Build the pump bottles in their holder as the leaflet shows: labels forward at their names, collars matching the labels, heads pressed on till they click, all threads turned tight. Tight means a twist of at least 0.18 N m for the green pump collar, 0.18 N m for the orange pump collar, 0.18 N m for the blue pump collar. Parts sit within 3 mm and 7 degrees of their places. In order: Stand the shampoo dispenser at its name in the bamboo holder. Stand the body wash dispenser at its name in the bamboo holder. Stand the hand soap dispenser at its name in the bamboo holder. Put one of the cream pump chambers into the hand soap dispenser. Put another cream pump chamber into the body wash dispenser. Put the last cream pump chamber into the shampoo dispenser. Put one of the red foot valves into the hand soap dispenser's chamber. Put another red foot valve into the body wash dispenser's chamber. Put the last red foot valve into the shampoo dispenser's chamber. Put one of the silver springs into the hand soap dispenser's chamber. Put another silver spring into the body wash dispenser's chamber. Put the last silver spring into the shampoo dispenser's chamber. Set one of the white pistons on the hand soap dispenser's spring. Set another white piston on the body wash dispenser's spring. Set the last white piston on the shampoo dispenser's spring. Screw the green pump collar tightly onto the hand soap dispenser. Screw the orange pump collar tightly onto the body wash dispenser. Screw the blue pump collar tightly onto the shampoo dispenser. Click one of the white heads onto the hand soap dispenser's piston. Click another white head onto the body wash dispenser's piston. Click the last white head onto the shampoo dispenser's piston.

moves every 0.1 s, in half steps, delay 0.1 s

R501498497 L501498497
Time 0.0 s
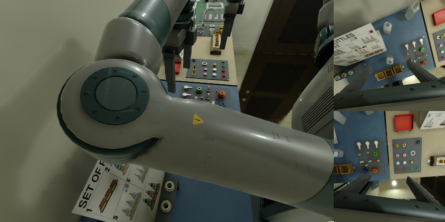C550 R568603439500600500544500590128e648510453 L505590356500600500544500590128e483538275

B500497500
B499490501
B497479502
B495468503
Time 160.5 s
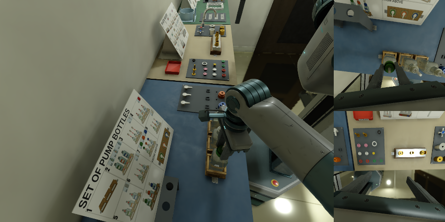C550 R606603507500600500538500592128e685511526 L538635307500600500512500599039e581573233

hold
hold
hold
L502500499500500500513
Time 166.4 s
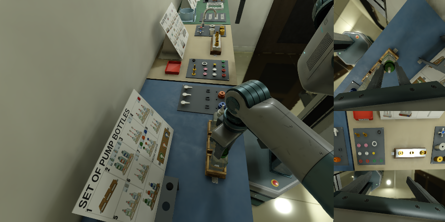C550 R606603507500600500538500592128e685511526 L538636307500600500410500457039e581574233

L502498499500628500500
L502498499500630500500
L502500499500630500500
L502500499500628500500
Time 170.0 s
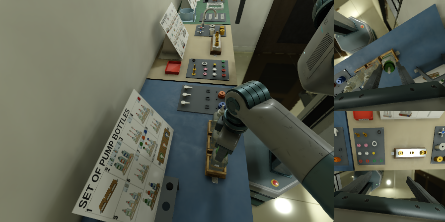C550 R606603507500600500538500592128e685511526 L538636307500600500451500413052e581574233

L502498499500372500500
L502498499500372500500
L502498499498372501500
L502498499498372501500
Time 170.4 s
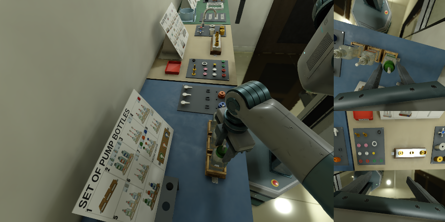C550 R606603507500600500538500592128e685511526 L538636307500600500537500407052e581574233

L502498501500372500500
L502498501500372500500
L502498499500380500500
L502498499500416500500
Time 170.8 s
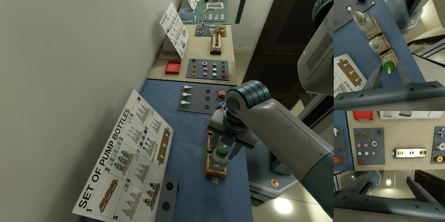C550 R606603507500600500538500592128e685511526 L538636307500600500591500459052e581574233

L502498499500456500500
hold
hold
hold
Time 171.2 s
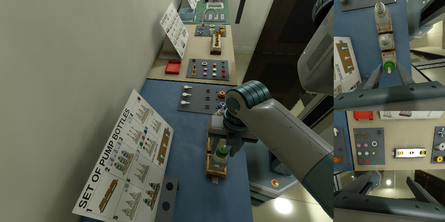C550 R606603507500600500538500592128e685511526 L538636307500600500597500478052e581574233

L502498499500502500460
L502498499500502500460
L502498501500500500460
L502498501500500500490
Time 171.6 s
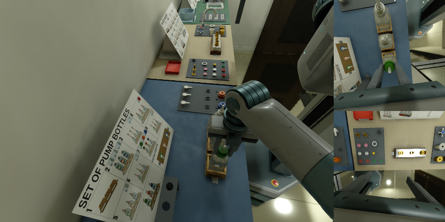C550 R606603507500600500538500592128e685511526 L538636307500600500597500477039e581574233

L502498501500500500490
L502498499500500500490
L502498499501508502500
L502498499501544502500
L502498499500586500500
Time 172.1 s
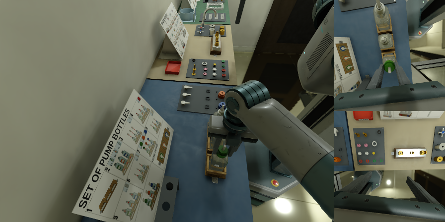C550 R606603507500600500538500592128e685511526 L538636307500600500597500476039e581574233

L502500501500614500500
L502500501500624500500
L502500501500628500500
L502500499500628500500
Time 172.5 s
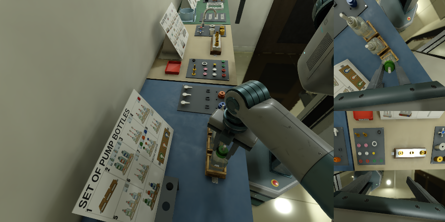C550 R606603507500600500538500592128e685511526 L538636307500600500559500419039e581575234

L502500499500628500500
L502500499502628499500
L504500499500628500500
L504500499500628500500
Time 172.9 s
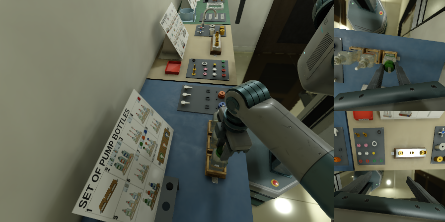C550 R606603507500600500538500592128e685511526 L538636307500600500495500400039e581575234

L504500499500628500500
L502500499499628498500
L502500499499628498500
L502500499499628498500
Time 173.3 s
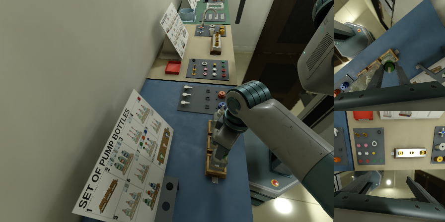C550 R606603507500600500538500592128e685511526 L538636307499600500419500441039e581575233

L504500499500628500500
L504498499500628500500
L504498499500628500500
L502498499499628498500
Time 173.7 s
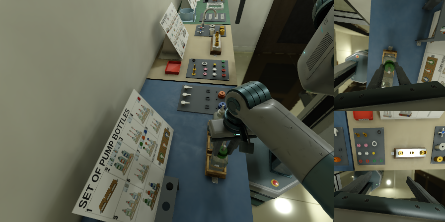C550 R606603507500600500538500592128e685511526 L538636307499600501401499515039e581574233

L502498499498628499500
L502498499498628499500
L502498499500632500500
L502498501500634500500
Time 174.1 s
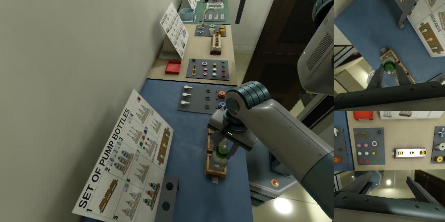C550 R606603507500600500538500592128e685511526 L538636307500600500432500573039e581575233

L504498499500632500500
L504498499500624500500
L502498499500588500500
hold
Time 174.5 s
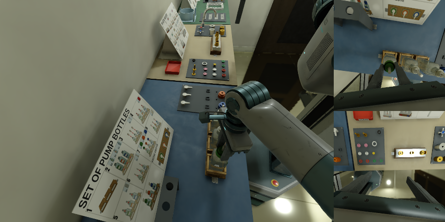C550 R606603507500600500538500592128e685511526 L538636307500600500510500599039e581575233

hold
hold
hold
L502498499500504500513
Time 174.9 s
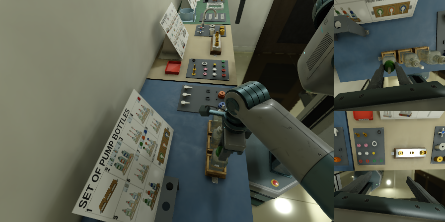C550 R606603507500600500538500592128e685511526 L538636307500600500521500598039e581575233

hold
hold
hold
hold
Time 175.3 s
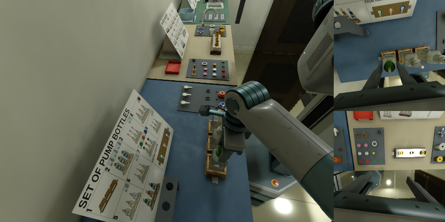C550 R606603507500600500538500592128e685511526 L538636307500600500523500597052e581575233

L502496501
L502490501
L502468499
L502444501
L504424505500496500500
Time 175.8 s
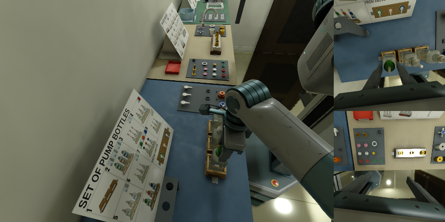C550 R606603507500600500538500592128e685511526 L538635307500600500523500597052e581575234

L507418517500492500500
L514434540500482500500
L523456564498474501500
L531480591498462501500
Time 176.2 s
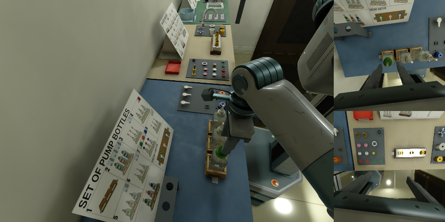C550 R606603507500600500538500592128e685511526 L539621311500600501516499599052e573578238

L534492609500456500500e396534585
L537498620500450500500e395510589
L540496622500446500500e399478596
L542496623500442500500e402464601
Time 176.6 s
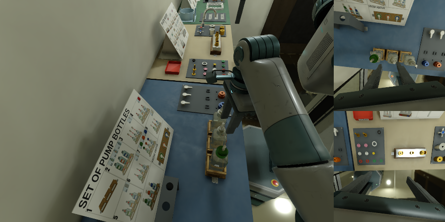C550 R606603507500600500538500592128e685511525 L545619330499600500489500599052e554581254

L542498621502440499500e412454605
Re496502501 L540504622502438499500e417462614
Re494502502 L540510622502438499500e425464620
L539520620502436499500e431470626
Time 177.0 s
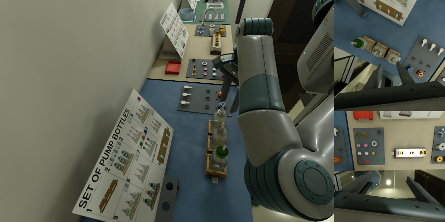C550 R606603507500600500538500592128e685511525 L551619349499600499458500591052e542575269

L539530618504436499500e441486628
L537544612504436499500e451504625
L536556608504438499500
L535564604502440499500
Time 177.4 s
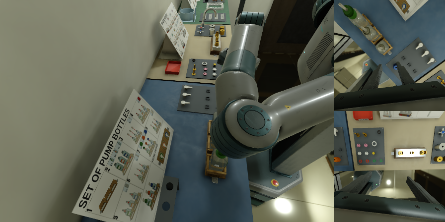C550 R606604507500600500538500592128e685511526 L558626372500600499424500565052e529573297

L534568603502440499500
L533572601502442501500
L533572601502446501500
L532572597502450501500
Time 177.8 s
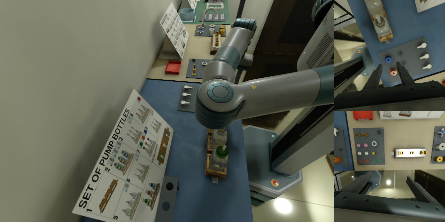C550 R606603507500600500538500592128e685511526 L563636388500600499407501537052e525578314

L529570592504454501500
L523566572504464501500
L517558551502476499500
L510540526502486499500
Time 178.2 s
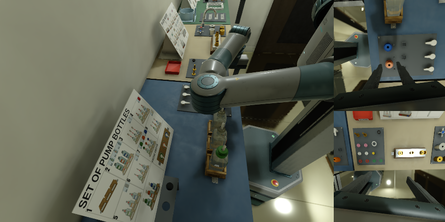C550 R606603507500600500538500592128e685511526 L568649405500600499401500510052e525588333

L505520509
hold
L501500498
hold
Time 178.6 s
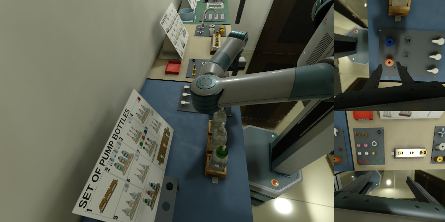C550 R606603507500600500538500592128e685511526 L569654408500600500400500504052e526592336

hold
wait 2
L501500496
hold
hold
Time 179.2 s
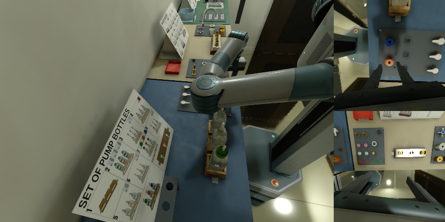C550 R606603507500600500538500592128e685511526 L569654408500600500400500504052e526593336

hold
L501528496500500500503e500510494
L500556494e505530490
L500572494
L501566496
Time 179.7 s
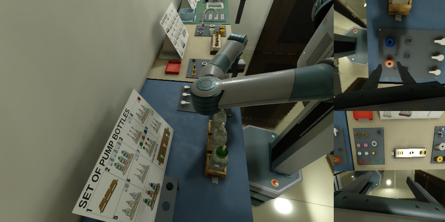C550 R606603507500600500538500592128e685511526 L569658408500600500400500504055e526594335

L501544496
L501522498
hold
hold
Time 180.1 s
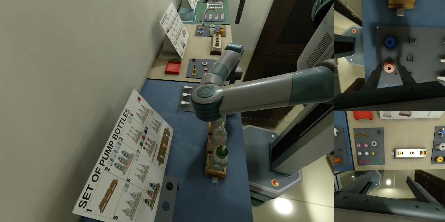C550 R606603507500600500538500592128e685511526 L569668408500600500400500504055e528601334

hold
L501500498500500500460
L501498498500500500460
L501498498500500500461
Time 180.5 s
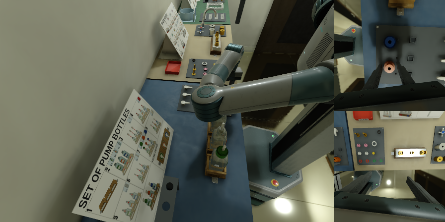C550 R606603507500600500538500592128e685511526 L569668408500600500400500504039e528601334

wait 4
L501496498
L501490498
L501470496
L500448492502494501500
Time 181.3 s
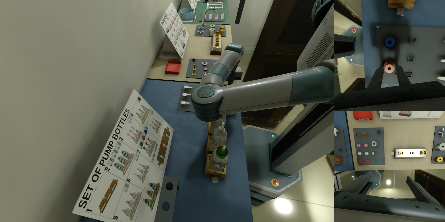C550 R606603507500600500538500592128e685511526 L569667408500600500400500504038e528600334

L493424477502474501500
L487410456500448500500
L480406433500428500500
L476412417499416498500e494446416
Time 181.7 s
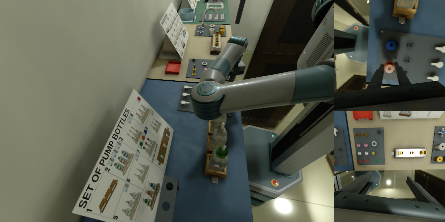C550 R606603507500600500538500592128e685511526 L567654403500600501401500484038e526592327

L474416410499408498500e499444404
L471420406498402499500e503444397
L471420406498398501500e510442397
L471422406498396501500e517442393
